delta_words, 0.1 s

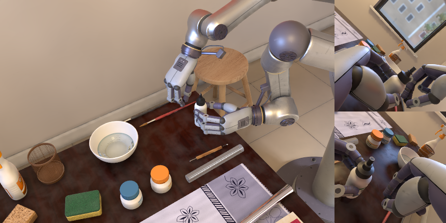R -9 810 843, 1 100 0, -70 1 -71, 4, tips 17 40 137, 23 61 138, 6 59 137, -11 28 71. L 49 806 791, -84 8 53, 54 9 84, 30, tips 16 -28 136, 25 -75 137, 5 -74 138, -14 -72 133. Camera 901, -5 71 70, 100 7 0

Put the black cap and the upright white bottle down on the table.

R down 28 near 1 tipaway 0 close 4t499510497i500494498m500497499r500500500 L down 8 near 1 ccw 5 close 15t502469489i501513496m500513495r498503499
